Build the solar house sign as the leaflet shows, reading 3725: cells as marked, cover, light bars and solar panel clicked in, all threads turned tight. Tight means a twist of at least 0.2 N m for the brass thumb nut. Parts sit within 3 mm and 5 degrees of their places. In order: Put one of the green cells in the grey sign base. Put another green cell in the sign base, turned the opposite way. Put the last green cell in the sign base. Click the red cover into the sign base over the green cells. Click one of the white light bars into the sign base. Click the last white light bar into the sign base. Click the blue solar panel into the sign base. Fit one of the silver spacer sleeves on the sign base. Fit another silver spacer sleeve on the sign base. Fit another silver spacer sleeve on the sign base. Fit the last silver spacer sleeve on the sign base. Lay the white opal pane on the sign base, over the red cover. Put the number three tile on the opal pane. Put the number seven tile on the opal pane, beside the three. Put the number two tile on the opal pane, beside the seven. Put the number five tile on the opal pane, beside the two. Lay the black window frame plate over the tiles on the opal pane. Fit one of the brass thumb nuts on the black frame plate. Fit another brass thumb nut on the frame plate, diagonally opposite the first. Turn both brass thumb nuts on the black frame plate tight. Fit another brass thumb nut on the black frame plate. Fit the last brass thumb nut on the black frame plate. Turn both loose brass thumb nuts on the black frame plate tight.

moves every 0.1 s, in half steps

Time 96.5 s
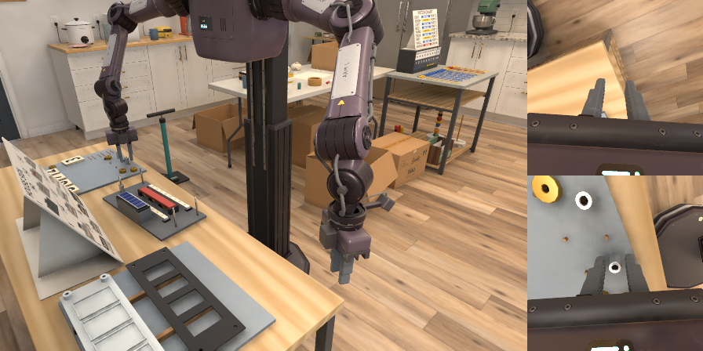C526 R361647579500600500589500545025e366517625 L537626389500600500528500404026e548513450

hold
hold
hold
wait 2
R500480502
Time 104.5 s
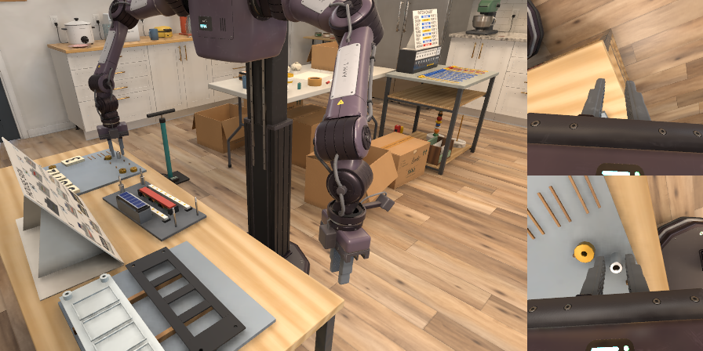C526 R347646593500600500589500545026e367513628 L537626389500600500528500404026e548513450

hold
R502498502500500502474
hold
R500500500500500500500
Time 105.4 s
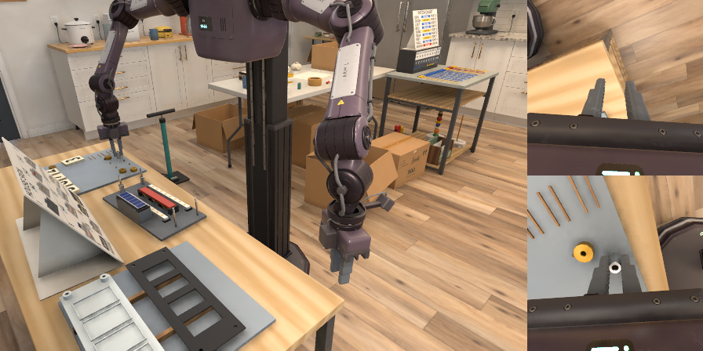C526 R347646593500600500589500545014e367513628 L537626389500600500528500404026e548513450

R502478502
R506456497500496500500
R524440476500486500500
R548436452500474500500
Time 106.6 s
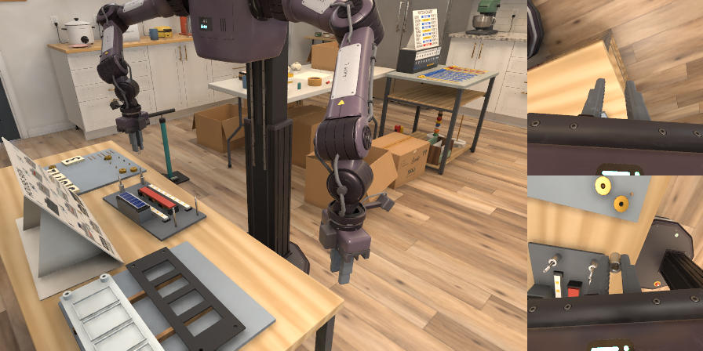C526 R387623549500600500542500591014e362518613 L537626389500600500528500404026e548513450

R588488407500462498500
R588490407500462500500
R586492407500462500500
R589494405500462500500e520520357
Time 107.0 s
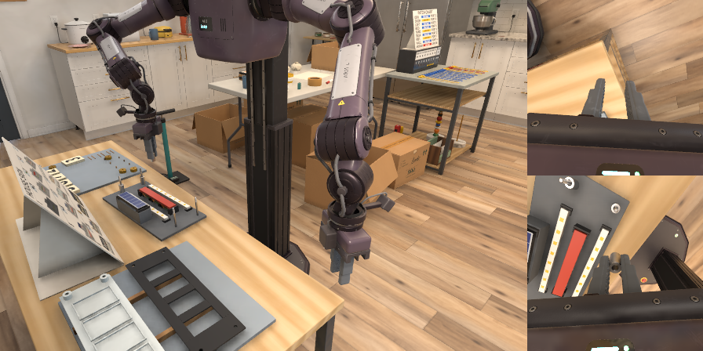C526 R406622528500600500514500599014e362528586 L537626389500600500528500404026e548513450

R588496407498462500500e531494348
R588496407498462500500e543484353
R586498409500462500500e559494371
R588498409500462500500e573490378
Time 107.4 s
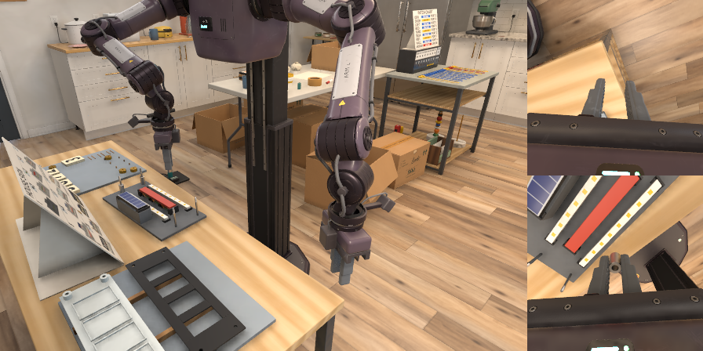C526 R426621506500600501485499599014e371527555 L537626389500600500528500404026e549513451

R588500409498462498500e582482387
R584504413498464500500e587488405
R573506424498468500500
R560506437498474500500
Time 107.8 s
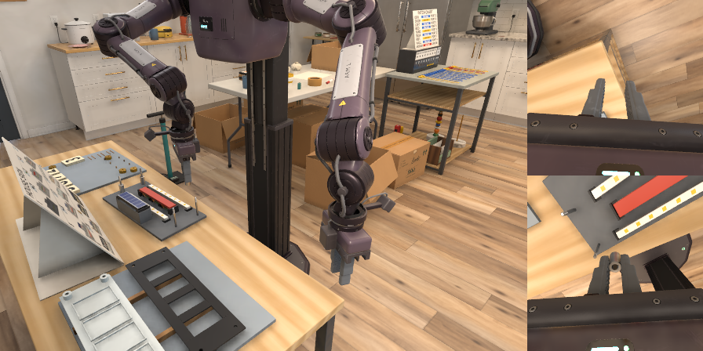C526 R443623488500600500460500592014e389525533 L537626389500600500528500404026e549513451

R540508457498484500500
R524510476498492500500
R511506491
hold
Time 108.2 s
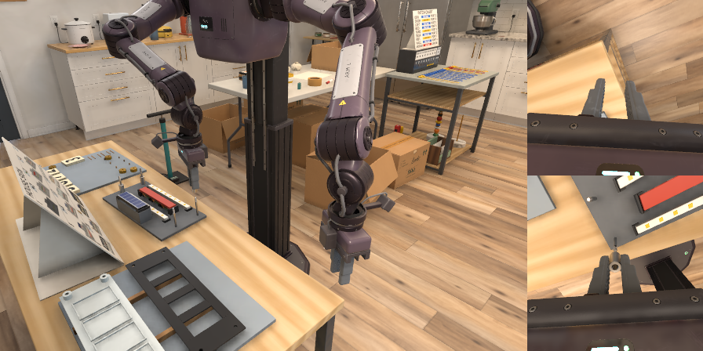C526 R448624482500600500455500589014e398526529 L537626389500600500528500404026e549513451

R500500502
hold
hold
hold
R500510504
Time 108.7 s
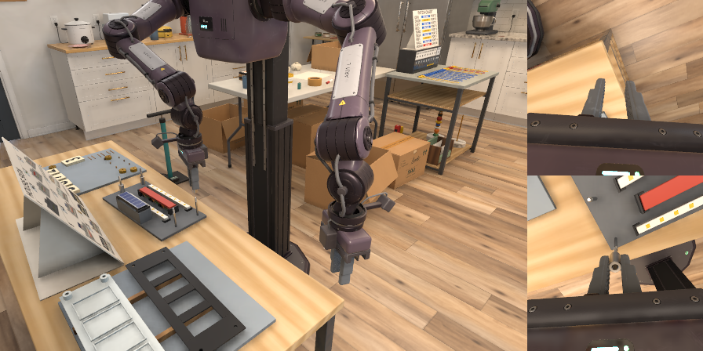C526 R448625482500600500455500589014e398526529 L537626389500600500528500404026e549513451

R500524504
R500526504
R500520502
R502516504
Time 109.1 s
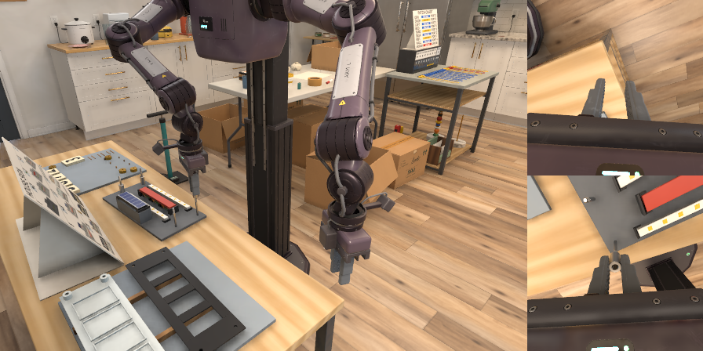C526 R448630482500600500455500589014e399528529 L537626389500600500528500404026e549513451

R502514504
R500508502
hold
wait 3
R500496504
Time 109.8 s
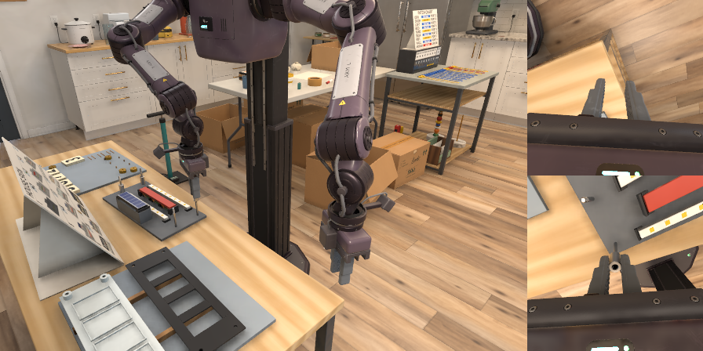C526 R448632482500600500455500589014e400530529 L537626389500600500528500404026e549513451

hold
hold
hold
R500518504
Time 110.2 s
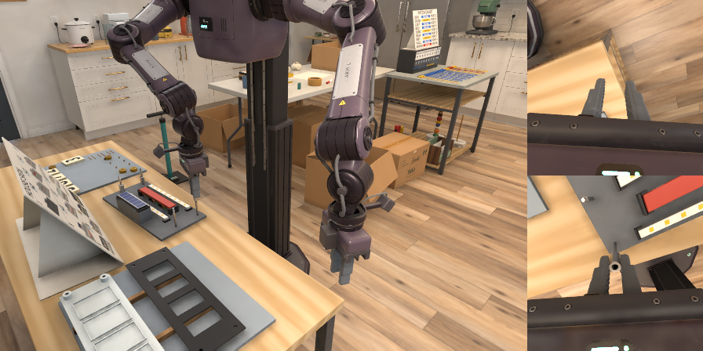C526 R448632482500600500455500589014e400529529 L537626389500600500528500404026e549513451

R500538504
R502548504
R502548502
R502542502
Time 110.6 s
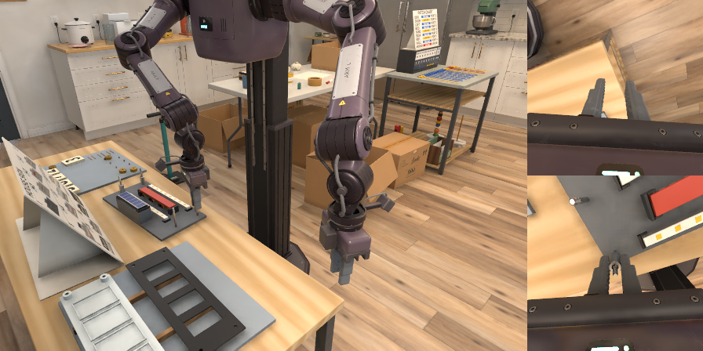C526 R448643482500600500455500589014e404534530 L537626389500600500528500404026e549513451

R502530504
R502514504
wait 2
R502502504500500500510
R502502504500500500509
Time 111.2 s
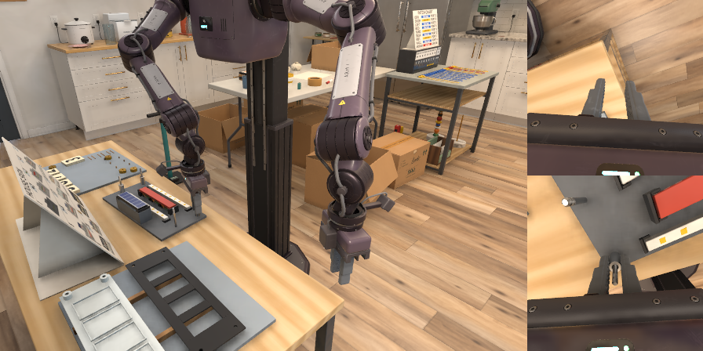C526 R448646482499600500455500589014e406536530 L537626389500600500528500404026e549513451

hold
hold
hold
hold
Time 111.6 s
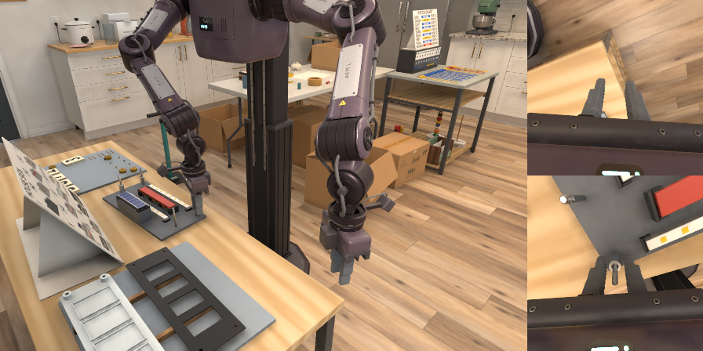C526 R448646483499600500455500589023e406537530 L537626389500600500528500404026e549513451

hold
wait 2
R500476504
R505452508500504500500
R526436528500514500500
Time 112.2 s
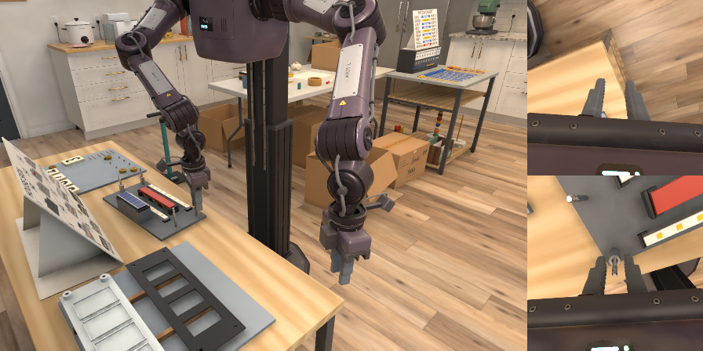C526 R448641483499600500456500590023e404534530 L537626389500600500528500404026e549513451

R550430553500526500500e484486499
R565436578500532500500
R564446596500534500500
R532460613502536500500e480488504
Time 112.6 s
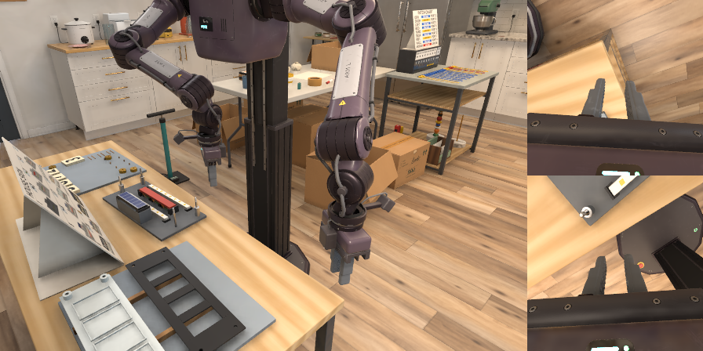C526 R461627498500600499477501597023e399534532 L537626389500600500528500404026e549513451

R493472624502536500500e457466506
R455482625502536500500e435480532
R431490619502536500500e419498559
R418496611502536500500e411498577
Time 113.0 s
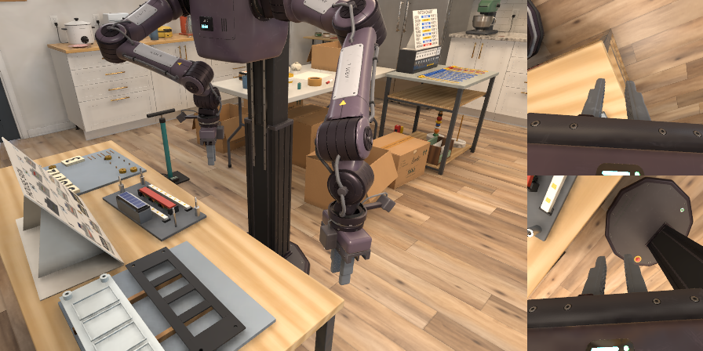C526 R454623524499600500504500600023e386530539 L537626389500600500528500404026e549513451

R414496607500536500500e412490591
R413496605500536500500e415482605
R411498601502534500500e417474621
R411500597502534500500e426464638
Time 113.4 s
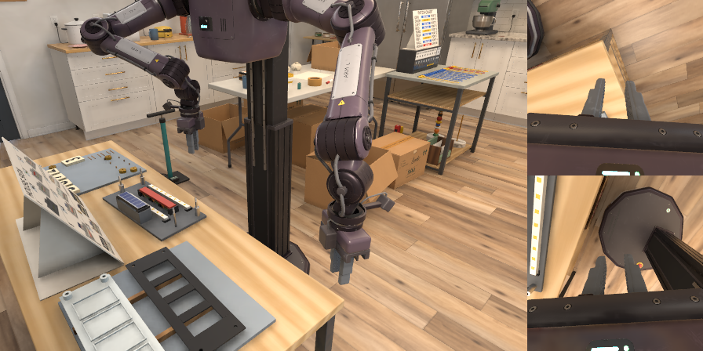C526 R434622546499600500531500595023e366526563 L537626389500600500528500404026e549513451

R411500595500534500503e440452659
R414500591500532500500e461444673
R416500589500532500500e486438679
R416500587500532500500e516438684
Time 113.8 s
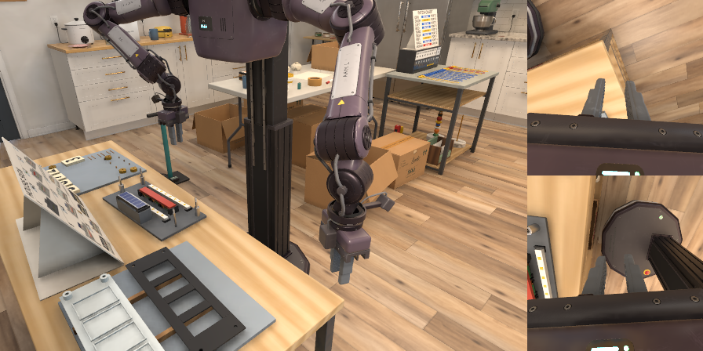C526 R415622566500600500554500584023e358514600 L537626389500600500528500404026e548513450

R418500583500530500503
R418502583500530500500
R418502585500532500500
R414502591500534500500e590458616 Le496502500
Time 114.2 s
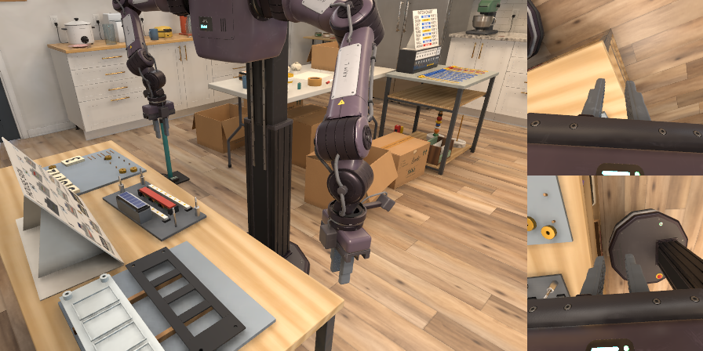C526 R397622584500600500572500569026e373504638 L537626389500600500528500404026e548513450

R409502595500534500500e572450575 Le496500500
R405502598500534500500e554452547
R401502596500534502500e545468534
R403502598500536502500e540480528
